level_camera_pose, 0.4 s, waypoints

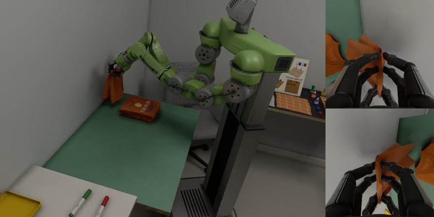R -195 713 1571, -68 73 2, 72 67 -19, 2, tips 17 -10 145, 18 8 144, -18 8 144, -18 -10 145. L -227 714 1453, -60 73 32, -72 -67 19, 3, tips 19 12 145, 18 -8 143, -18 -8 143, -18 10 145. Base. Camera 1001, 6 54 84, 99 -10 0
R451678643432573502572567481002t500500500i500500500m500500500r500500500 L443679613440573532428433519003t500500500i500500500m500500500r500500500 B500500500

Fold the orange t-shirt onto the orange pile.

R452684642432573502571567481000t502527484i500464475m500463474r500538474 L444684613440573532428433519000t499472484i500535476m500535475r500461472
